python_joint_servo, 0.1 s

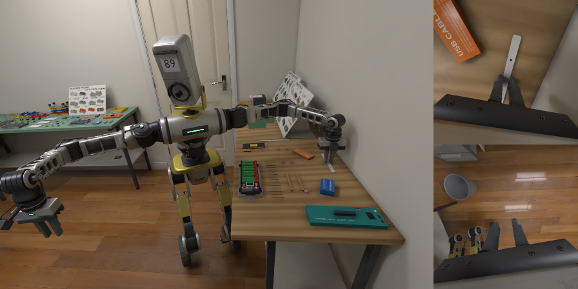R joints 63 88 -51 88 -91 101 10, 361 -539 92, -1 0 -100, -17 -99 0, 27. L joints 104 108 -103 90 -94 90 -41, 247 616 13, 0 0 -100, 40 92 -1, 13. Torso joints 313. Base. Camera 969 -100 612, -87 19 -46, 26 96 -9
right.servo_j([1.093, 1.533, -0.899, 1.543, -1.595, 1.770, 0.172])
right.gripper.move(0.027)
left.servo_j([1.811, 1.887, -1.804, 1.572, -1.642, 1.571, -0.715])
left.gripper.move(0.013)
torso.move(0.313)
base.move(0.000, 0.000, 0.000)

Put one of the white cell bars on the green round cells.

right.servo_j([1.097, 1.532, -0.895, 1.541, -1.597, 1.778, 0.172])
left.servo_j([1.834, 1.889, -1.738, 1.586, -1.649, 1.661, -0.707])
left.gripper.move(0.000)
torso.move(0.311)
